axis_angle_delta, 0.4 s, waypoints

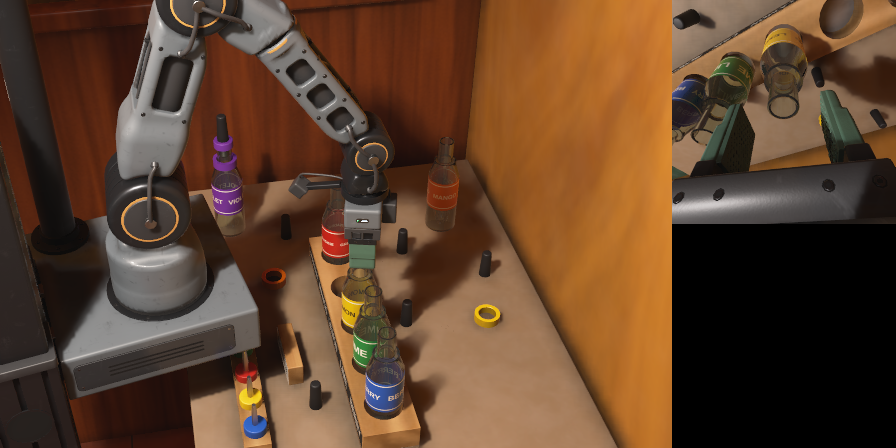R 366 -51 212, 0 -1 -100, 44 90 0, 60. Base. Camera -97 -1098 1178, 29 72 -63, 93 -37 0

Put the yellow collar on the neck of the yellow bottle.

position: 5.7 -1.6 -0.3; rotation: 0.10 0.97 -0.24 0.1; gripper: 6.4
base: 0.0 0.0 0.0
